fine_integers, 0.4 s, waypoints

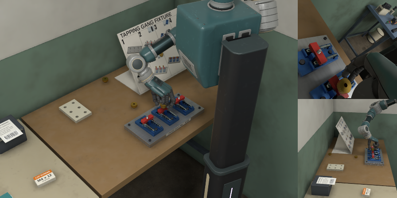R 306 64 85, -4 -2 -100, -66 -75 5, 35, tips 15 21 124, 24 72 125, 7 72 125, -10 40 66, -21 39 59. Base. Camera -883 628 1159, 72 -30 -62, -39 -92 0
30601,6379,8476,29026,-10976,-516,3541,1515,2131,12425,2404,7161,12521,650,7182,12478,-964,4045,6626,-2137,3881,5944,0,0,0

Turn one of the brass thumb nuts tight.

30543,6358,8393,30911,-1533,-1,2434,1521,2749,12426,2406,6486,12526,649,6602,12480,-966,4048,6641,-2117,3882,5946,-10,5,-1
